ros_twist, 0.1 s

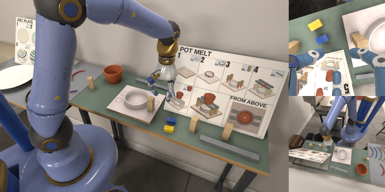R 468 60 137, 0 0 -100, 18 98 0, 51, tips 0 -34 147, 29 17 147, -29 17 147. Base. Camera 131 -397 606, 36 67 -65, 87 -49 -3

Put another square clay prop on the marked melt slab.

twist: {linear: {x: 0.130, y: -0.196, z: 0.021}, angular: {x: 0.01, y: 0.00, z: -0.04}}
gripper: {position: 0.052}
thumb: {thumb_x: 0.000, thumb_y: 0.000, thumb_z: 0.000}
index: {index_x: 0.000, index_y: 0.000, index_z: 0.000}
middle: {middle_x: 0.000, middle_y: 0.000, middle_z: 0.000}
cmd_vel: {linear: {x: 0.000, y: 0.000}, angular: {z: 0.00}}
